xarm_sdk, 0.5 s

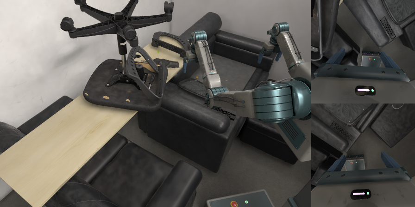R 725 -240 1022, 0 0 -100, 0 -100 0, 110. L 725 240 1021, 0 0 -100, 0 -100 0, 110. Camera -366 684 1865, 70 -13 -70, -19 -98 0
right.set_servo_cartesian([725.3, -239.9, 1021.7, 180.0, 0.0, 0.0])
right.set_gripper_position(850)
left.set_servo_cartesian([724.8, 240.0, 1020.9, -180.0, 0.1, 0.0])
left.set_gripper_position(850)

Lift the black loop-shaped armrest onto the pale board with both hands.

right.set_servo_cartesian([724.8, -240.0, 969.1, 180.0, 0.0, 0.0])
left.set_servo_cartesian([724.6, 240.5, 967.9, -180.0, 0.0, 0.0])
